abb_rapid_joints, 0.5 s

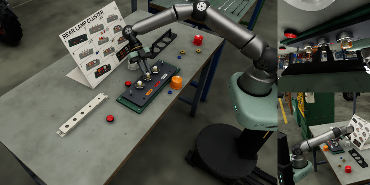R joints 40 69 55 67 -7 93 61, 581 -12 65, -45 65 -62, -82 -57 0, 17. Torso joints 460. Base. Camera 566 834 810, 5 -69 -73, -100 -7 1
MoveAbsJ [39.8,68.7,54.9,66.8,-7.1,92.7,61.3], vmax, fine, tool0;
g_MoveTo 16.5;
Set_torso [460.4];
Set_base [0.0,0.0,0.0];

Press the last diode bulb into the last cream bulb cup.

MoveAbsJ [39.6,69.5,54.3,66.7,-7.4,92.1,60.8], vmax, fine, tool0;
g_MoveTo 8.6;
Set_base [-0.2,0.1,0.0];
